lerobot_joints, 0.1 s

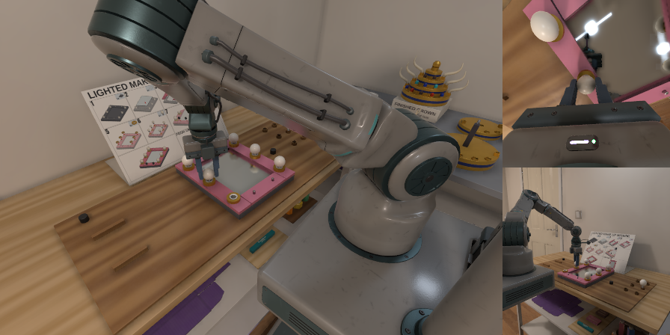R joints -50 59 -63 118 71 54 157, 500 24 73, 1 1 -100, -52 -85 -1, 33. Torso joints 540. Base. Camera 20 410 534, 52 -62 -59, -77 -64 0
{"j1.pos": -50.4, "j2.pos": 59.1, "j3.pos": -63.0, "j4.pos": 118.3, "j5.pos": 71.3, "j6.pos": 54.2, "j7.pos": 157.3, "grip.pos": 30, "t1.pos": 540.4, "forward.pos": 0.0, "left.pos": 0.0, "turn_left.pos": 0.0}

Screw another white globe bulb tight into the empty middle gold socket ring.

{"j1.pos": -50.2, "j2.pos": 59.2, "j3.pos": -62.8, "j4.pos": 118.2, "j5.pos": 71.3, "j6.pos": 54.1, "j7.pos": 156.5, "grip.pos": 27, "t1.pos": 540.2, "forward.pos": 0.0, "left.pos": 0.0, "turn_left.pos": 0.0}
